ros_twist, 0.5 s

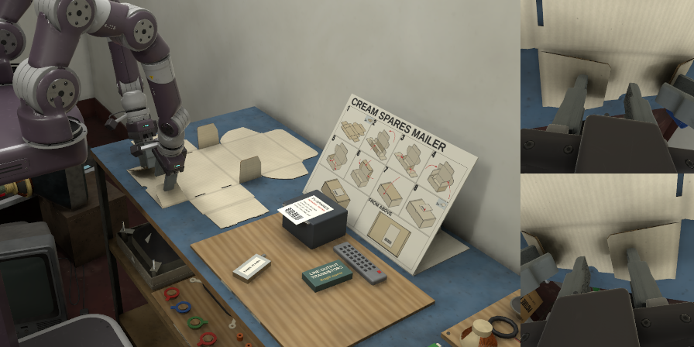R 364 -41 805, -1 37 -93, 0 -93 -37, 45. L 365 66 804, -1 -38 -92, 1 -92 38, 45. Base. Camera -222 -1404 1673, 48 72 -50, 84 -55 1

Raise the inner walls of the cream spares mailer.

right_twist: {linear: {x: 0.074, y: -0.145, z: 0.124}, angular: {x: -0.39, y: -0.01, z: 0.00}}
right_gripper: {position: 0.045}
left_twist: {linear: {x: 0.071, y: 0.142, z: 0.123}, angular: {x: 0.41, y: 0.01, z: 0.00}}
left_gripper: {position: 0.045}
cmd_vel: {linear: {x: 0.000, y: 0.000}, angular: {z: 0.000}}
